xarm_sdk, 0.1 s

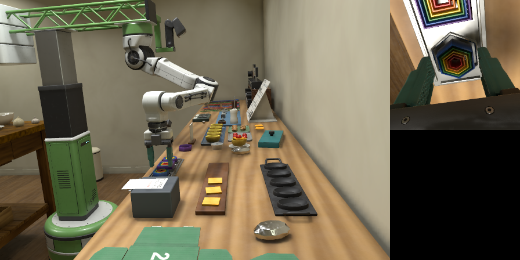R 495 -417 53, 0 0 -100, 100 -1 0, 58. Base. Camera 772 -1486 386, -13 97 -20, 99 12 -6
arm.set_servo_cartesian([495.0, -416.6, 52.7, 180.0, 0.0, 89.3])
arm.set_gripper_position(527)
base.move(0.0, 0.0, 0.0)

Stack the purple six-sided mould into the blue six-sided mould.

arm.set_servo_cartesian([498.8, -369.6, 63.9, 180.0, -1.6, 89.2])
arm.set_gripper_position(653)
base.move(0.0, 0.2, 0.0)
